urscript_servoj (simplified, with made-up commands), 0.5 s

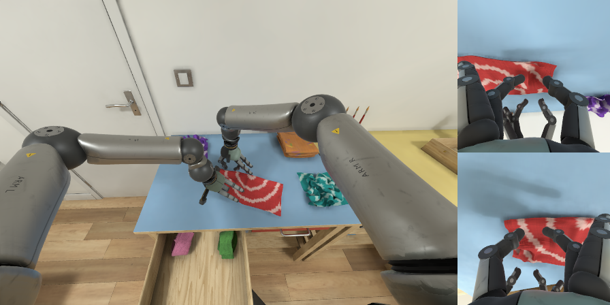R joints 100 -2 -126 60 -62 25 -101, 640 -25 830, 3 -1 -100, -24 -97 0, 30, tips 0 -25 145, 23 99 132, 0 22 146, -23 102 130. L joints 90 27 -104 111 -62 -24 51, 530 30 828, 35 -20 -92, 49 87 0, 30, tips 0 25 145, 23 -98 134, 0 -23 147, -23 -103 129. Torso joints 677. Base. Camera 138 -1 1409, 72 -2 -69, -3 -100 0
right: servoj([1.7527, -0.0334, -2.1985, 1.0474, -1.0806, 0.4290, -1.7544])
right: rq_move(195)
right: set_thumb([0.000, -0.025, 0.145])
right: set_index([0.023, 0.099, 0.132])
right: set_middle([0.000, 0.022, 0.146])
right: set_ring([-0.023, 0.102, 0.130])
left: servoj([1.5646, 0.4694, -1.8071, 1.9385, -1.0882, -0.4195, 0.8820])
left: rq_move(195)
left: set_thumb([0.000, 0.025, 0.145])
left: set_index([0.023, -0.098, 0.134])
left: set_middle([0.000, -0.023, 0.147])
left: set_ring([-0.023, -0.103, 0.129])
set_torso([0.677])
set_base([0.000, 0.000, 0.0000])

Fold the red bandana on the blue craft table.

right: servoj([1.7130, -0.0695, -2.1948, 1.0410, -1.0641, 0.3950, -1.7231])
right: rq_move(194)
right: set_thumb([0.000, -0.026, 0.145])
right: set_index([0.023, 0.103, 0.128])
right: set_middle([0.000, 0.023, 0.147])
right: set_ring([-0.023, 0.103, 0.129])
left: servoj([1.5150, 0.4440, -1.8257, 1.8738, -1.0394, -0.4602, 0.8487])
left: rq_move(194)
left: set_index([0.023, -0.101, 0.130])
left: set_middle([0.000, -0.023, 0.146])
set_base([0.000, 0.000, 0.0006])
